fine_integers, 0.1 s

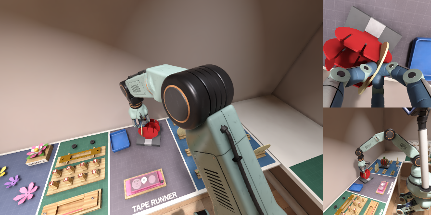R 525 166 142, 2 -7 -100, 35 94 -5, 0, tips 0 -8 146, 5 5 145, -7 5 145. Base. Camera 55 187 689, 71 -20 -68, -28 -96 0
52475,16555,14164,5510,30559,-929,29,0,-847,14637,540,521,14543,-653,538,14498,0,0,0

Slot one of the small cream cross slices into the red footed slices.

52478,16554,14192,5510,30556,-927,0,0,-1001,14638,646,526,14545,-705,590,14499,-3,6,0
